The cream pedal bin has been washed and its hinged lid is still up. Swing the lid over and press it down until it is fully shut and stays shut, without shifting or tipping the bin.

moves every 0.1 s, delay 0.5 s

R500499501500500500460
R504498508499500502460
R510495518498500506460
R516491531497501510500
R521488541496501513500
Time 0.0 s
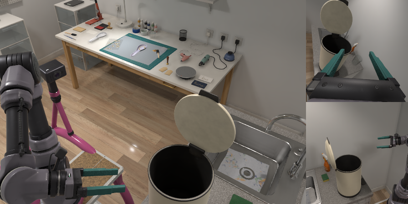C540 R477656353593527524534460415080e391614428

R524486548496501516460
R526485552495501518460e506517540
R526484555495501520500e509516535
R526484556494501521500e511513527
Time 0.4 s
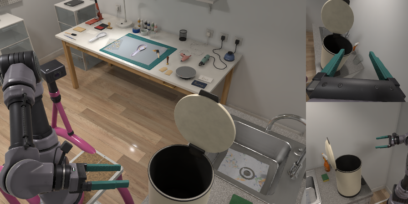C540 R479655358591533523536460416079e390615432

R524483555494501521500e512509518
R524483555495501521500e515505510
R524483555495501521500e518500501
R525484554495501520500e522496494
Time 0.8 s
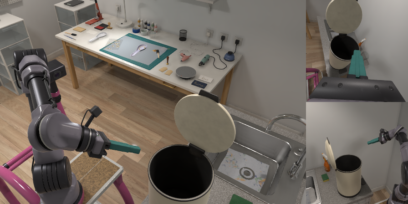C540 R490650377581555519544464417000e391621448

R527484554495500518500e526495490
R530485554497500514500
R533486553499499509500
R537488551502499503500
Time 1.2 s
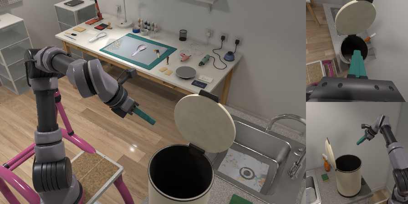C540 R500643400561578513552473419000e396626457

R543493547503498499500
R549500542503498498500
R554509530502499498500
R557519516501500497500
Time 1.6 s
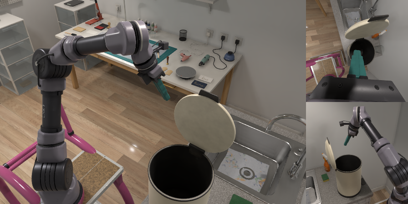C540 R513637422540591507557481420000e407624453

R554525502
R545527491500501497500
R535524485
R524520486499501498500
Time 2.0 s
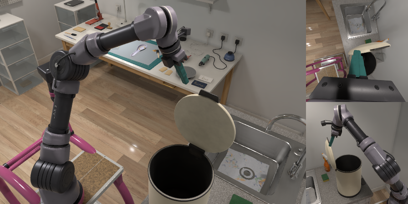C540 R531635441539592510559484421000e423626452

R514512489
R505505495
hold
hold
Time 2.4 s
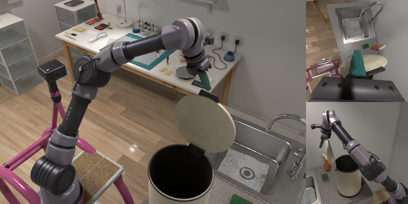C540 R552646441541591509557482420000e441634454

hold
hold
hold
R498497500
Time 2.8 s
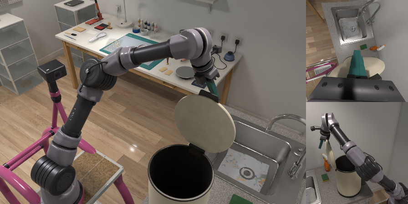C540 R558651437542590509557481420000e447637454

hold
R498498500
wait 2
R492496492
R485494483500501500500
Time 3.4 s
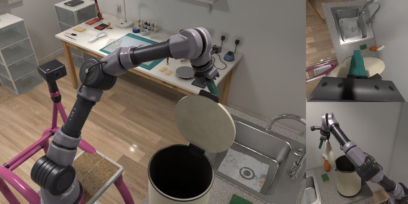C540 R557650438542590508557481420000e447637454

R480492475500502500500
R478493472500503500500
R474494466500504500500
R470497463500505501500
R468501459499506501500
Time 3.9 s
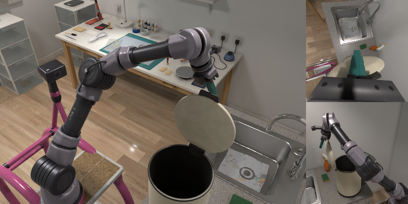C540 R556650435542590508556481420000e446636454

R468506458499508501500
R468512458500509502500
R469517460500508502500
R471523462500508501500
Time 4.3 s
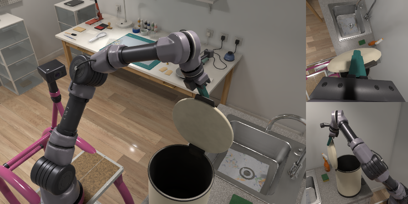C540 R546647423543590507553481417000e439632453

R472528464499508501500
R474533467499508501500
R476536470499508501500
R479540474500507501500
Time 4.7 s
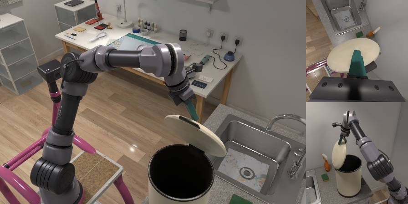C540 R533651406541591502544482412000e431628452

R482542477500506501500
R485541481500505501500e510511512
R488538485499505501500e511511511
R491533489e509509508
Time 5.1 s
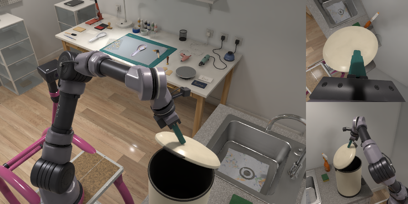C540 R522664391541591497534482408000e427629456

R493527493500502500500
R495520496
R497514498500501500500
R498509499
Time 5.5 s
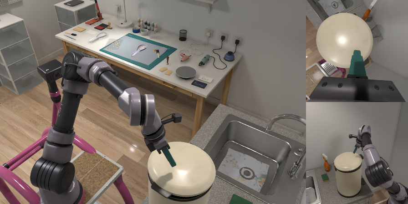C540 R516681382540592494526483405000e429632460

R499506500
R499504500
hold
hold
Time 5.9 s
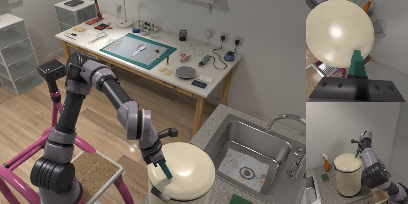C540 R513692379539592493524483404000e432635462

R497490500500500501540
R495475500500500501540
R490459502500500500540
R484451504500500500540
R477449505500500500540
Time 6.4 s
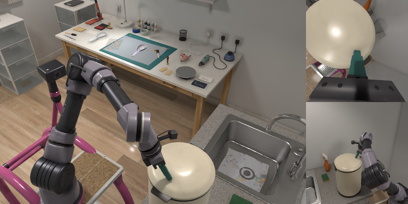C540 R513694379540592493523483404000e432636463

R473453505
R474461505e481495500
R478471504e486497501
R487484502e491498500
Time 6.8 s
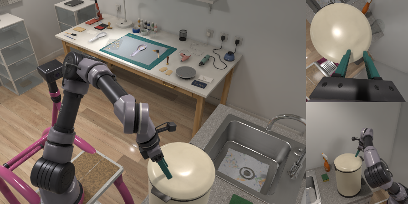C540 R511682379539592493523483404052e429634462

R494494501
hold
hold
hold
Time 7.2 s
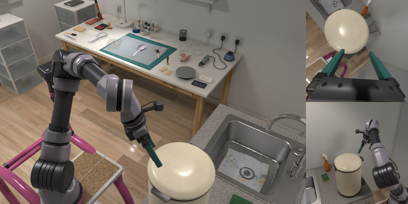C540 R500664381539592493523483404080e419630461

hold
R500500501
hold
hold
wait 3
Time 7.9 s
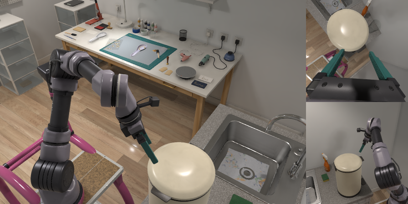C540 R498662382539592493523483404080e417630460

hold
hold
hold
hold
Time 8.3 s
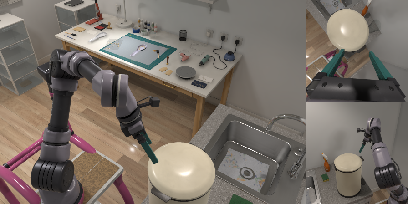C540 R498662382539592493523483404080e417630461

hold
hold
hold
hold
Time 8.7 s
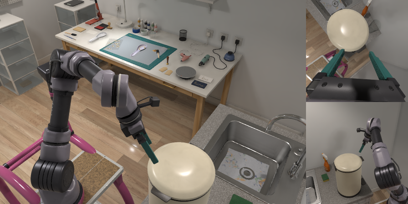C540 R498662382539592493523483404080e417630461

done
